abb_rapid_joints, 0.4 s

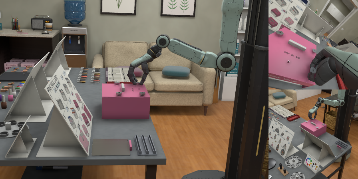R joints 15 -8 119 0 -74 0, 508 -94 136, 0 0 -100, 97 -25 0, 19, tips 21 37 148, 28 74 149, 5 77 150, -16 72 145. Torso joints 733. Base. Camera 698 1607 577, -10 -96 -27, -100 9 4
MoveAbsJ [15.0,-7.8,118.6,0.1,-73.7,-0.4], vmax, fine, tool0;
g_MoveTo 19.1;
Set_thumb [20.6,37.1,148.1];
Set_index [27.7,73.9,149.4];
Set_middle [4.7,76.8,149.7];
Set_ring [-16.3,72.2,145.2];
Set_torso [733.4];
Set_base [0.0,0.0,0.0];

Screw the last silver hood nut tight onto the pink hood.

MoveAbsJ [15.1,-7.8,118.1,-0.2,-73.1,-0.1], vmax, fine, tool0;
g_MoveTo 23.5;
Set_thumb [20.1,35.2,148.2];
Set_index [27.9,75.9,149.5];
Set_middle [4.7,79.7,149.7];
Set_ring [-16.3,74.2,145.2];
